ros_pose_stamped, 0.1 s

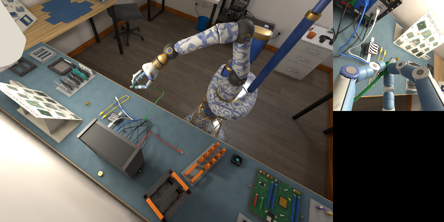R 459 -492 318, 61 -49 -62, -31 -87 38, 7, tips 0 -14 146, 6 3 143, -12 7 146. Base. Camera 896 -136 953, -49 -18 -85, -44 89 7
pose: {position: {x: 0.4593, y: -0.4922, z: 0.3181}, orientation: {x: 0.897, y: -0.076, z: 0.359, w: 0.245}}
gripper: {position: 0.0072}
thumb: {thumb_x: 0.0000, thumb_y: -0.0143, thumb_z: 0.1456}
index: {index_x: 0.0056, index_y: 0.0030, index_z: 0.1431}
middle: {middle_x: -0.0122, middle_y: 0.0073, middle_z: 0.1462}
base: {forward: 0.0000, left: 0.0000, turn_left: 0.000}

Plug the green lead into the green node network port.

pose: {position: {x: 0.4715, y: -0.4751, z: 0.3633}, orientation: {x: 0.901, y: -0.019, z: 0.372, w: 0.221}}
gripper: {position: 0.0000}
thumb: {thumb_x: 0.0000, thumb_y: -0.0058, thumb_z: 0.1421}
index: {index_x: 0.0021, index_y: 0.0014, index_z: 0.1405}
middle: {middle_x: -0.0042, middle_y: -0.0022, middle_z: 0.1407}
base: {forward: 0.0000, left: 0.0001, turn_left: 0.000}
